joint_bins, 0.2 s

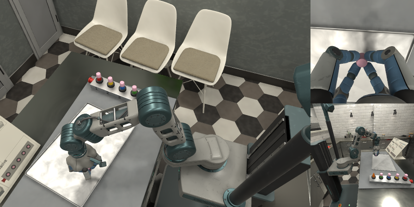R joints -23 -1 17 106 0 57 -13, 550 221 73, 0 0 -100, 79 61 0, 18, tips 0 -20 157, 19 0 157, 0 17 157, -18 0 157. Torso joints 583. Base. Camera 228 496 993, 13 -59 -79, -96 -28 5

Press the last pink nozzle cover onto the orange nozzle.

127 139 107 123 128 154 119 5 128 130 127 125 128 125 128 125 125 131 128 126 128 128 128 128
